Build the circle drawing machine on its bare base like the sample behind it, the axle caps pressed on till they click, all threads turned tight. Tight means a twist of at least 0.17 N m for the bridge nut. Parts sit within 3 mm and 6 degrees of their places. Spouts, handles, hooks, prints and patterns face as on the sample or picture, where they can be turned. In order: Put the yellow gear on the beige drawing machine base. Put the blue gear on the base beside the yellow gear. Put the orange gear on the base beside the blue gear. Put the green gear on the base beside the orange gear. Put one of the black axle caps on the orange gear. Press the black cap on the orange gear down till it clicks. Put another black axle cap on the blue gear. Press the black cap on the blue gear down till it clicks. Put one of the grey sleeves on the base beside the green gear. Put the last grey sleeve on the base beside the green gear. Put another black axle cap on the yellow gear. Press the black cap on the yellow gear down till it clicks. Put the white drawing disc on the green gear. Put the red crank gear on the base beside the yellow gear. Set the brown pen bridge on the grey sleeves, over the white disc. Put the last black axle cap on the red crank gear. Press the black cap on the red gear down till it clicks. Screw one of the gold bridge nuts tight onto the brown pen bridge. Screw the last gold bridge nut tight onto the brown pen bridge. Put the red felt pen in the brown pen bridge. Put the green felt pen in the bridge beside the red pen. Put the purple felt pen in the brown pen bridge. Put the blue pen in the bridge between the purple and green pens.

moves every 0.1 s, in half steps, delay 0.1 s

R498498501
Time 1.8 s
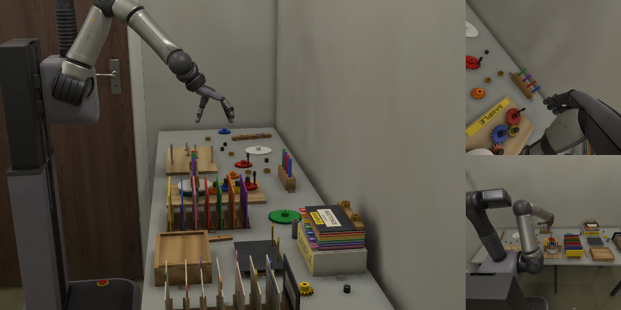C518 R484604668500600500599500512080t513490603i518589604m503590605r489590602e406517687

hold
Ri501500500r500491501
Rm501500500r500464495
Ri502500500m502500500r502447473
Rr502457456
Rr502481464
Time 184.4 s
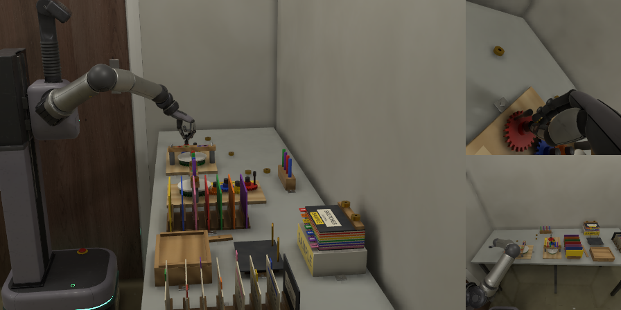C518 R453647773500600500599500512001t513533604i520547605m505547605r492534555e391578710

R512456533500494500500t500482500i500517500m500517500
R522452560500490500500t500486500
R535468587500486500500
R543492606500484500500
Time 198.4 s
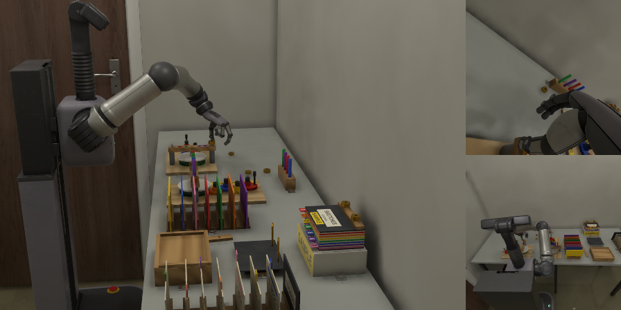C518 R488640733500600500591500459040t518511605i520563605m505564606r492534555e446572673

R487498473t492508499
R473498484t491503499
R465500494t492498500
R467500507t495495501
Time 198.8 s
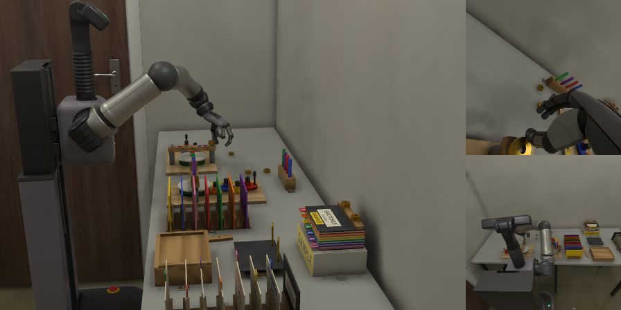C518 R487640728500600500591500459027t514524603i520563605m505564606r492534555e446571669

R469500515t497492501
R478500524t500490502
R486500530t503488502
R499500532t505488502
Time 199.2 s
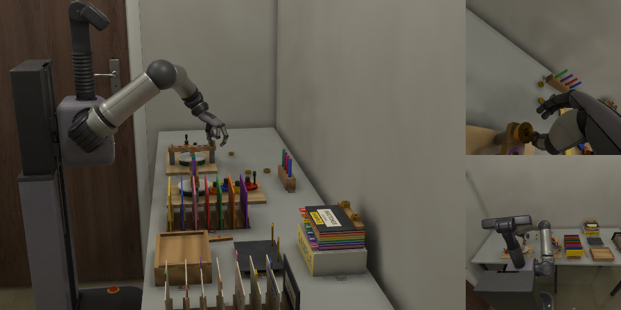C518 R483640729500600500591500459028t506523603i520563605m505564606r492534555e445569670

R512500530t509491501
R521500522t510496500
R528500510t509501500
R528500496t506504500
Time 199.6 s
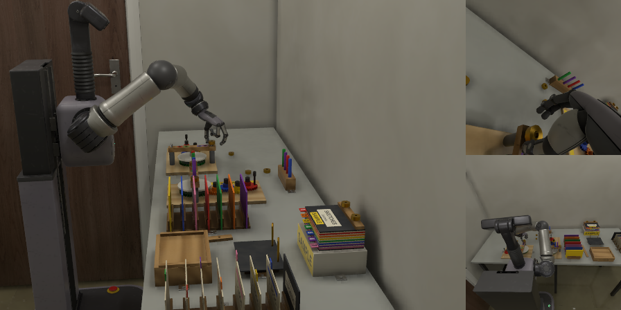C518 R484640733500600500591500459043t511508605i520563605m505564606r492534555e445571673

R526500485t503505500
R520498475t500506500
R510498472t497507500
R496498472t495506499
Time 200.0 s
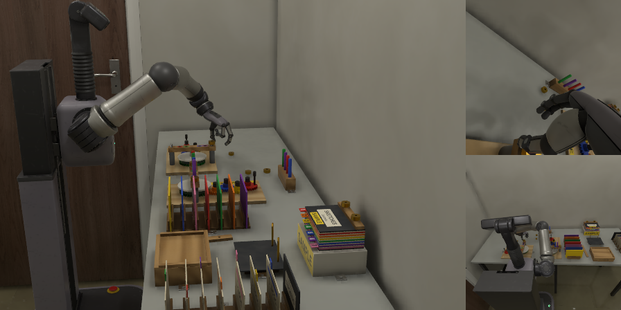C518 R488641732500600500591500459040t519511605i520563605m505564606r492534555e446572673

R485498474t494506499
R472500482t492504500
R464500492t490499500
R463502505t489495501
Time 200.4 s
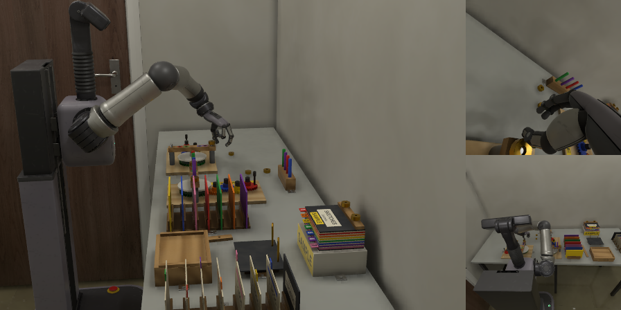C518 R488640728500600500591500459029t519522603i520563605m505564606r492534555e446571669

R468502516t490490501
R476502525t494486502
R485502531t499485502
R497500533t504487502
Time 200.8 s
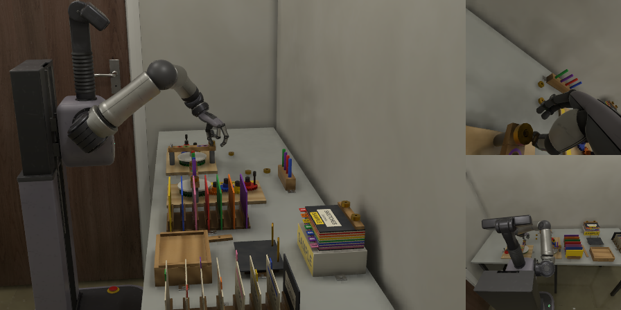C518 R483641729500600500591500459029t505522603i520563605m505564606r492534555e445570670

R509500528t507491501
R519498519t509497501
R524500508t508501500
R527500494t506504500
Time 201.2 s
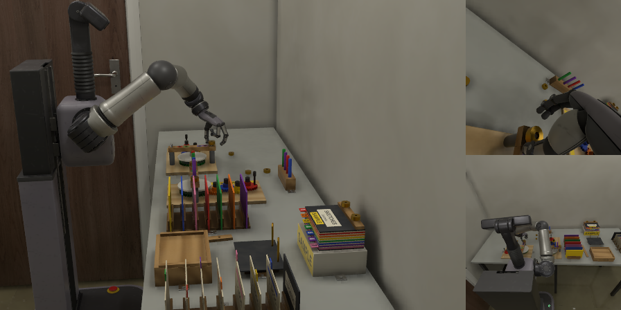C518 R484641734500600500591500459044t509507605i520563605m505564606r492534555e445571674

R526500485t503506500
R521500477t501507500
R512498471t498509500
R499500469t496510499
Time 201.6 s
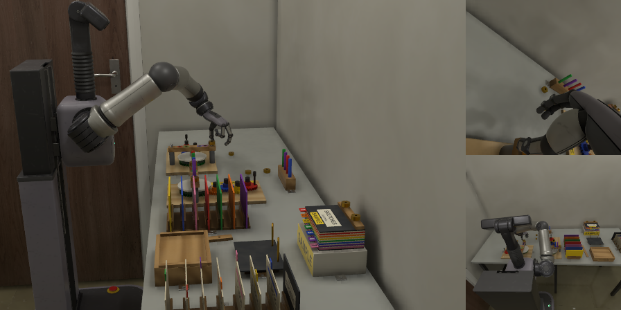C518 R488641733500600500591500459044t518507605i520563605m505564606r492534555e446572673

R487498473t494510499
R473500480t492508499
R465500490t490502500
R463500505t488497500
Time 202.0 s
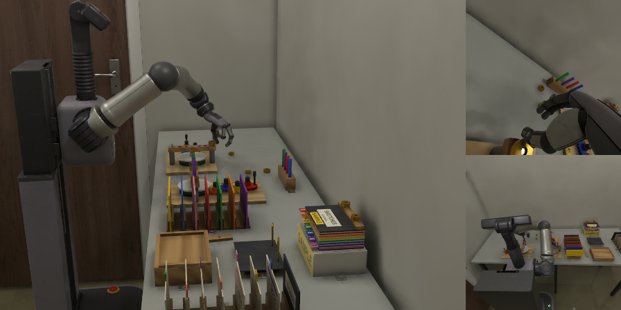C518 R488641729500600500591500459029t520522603i520563605m505564606r492534555e446571669

R467502515t489492501
R474502526t492487502
R484502530t497484502
R496502531t502485502
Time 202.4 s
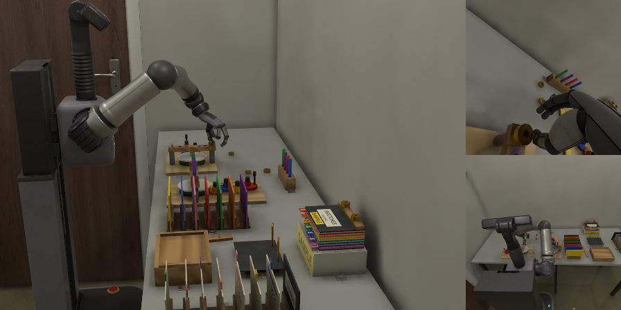C518 R483641729500600500591500459025t506525602i520563605m505564606r492534555e445570670

R509500528t506488502
R519500521t509493502
R525500510t511499501
R528500496t509503501
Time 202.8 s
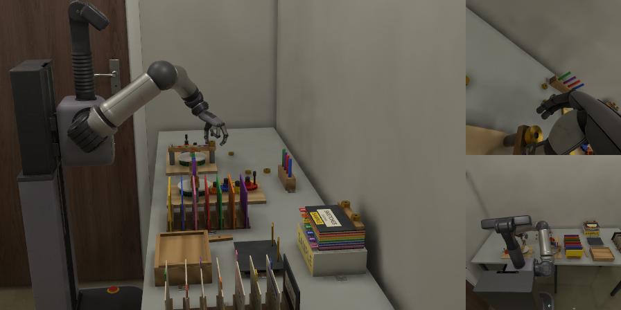C518 R484641733500600500591500459044t506507604i520563605m505564606r492534555e445571673

R528498484t506506500
R521498477t503508500
R510500472t500510500
R498500471t496511499
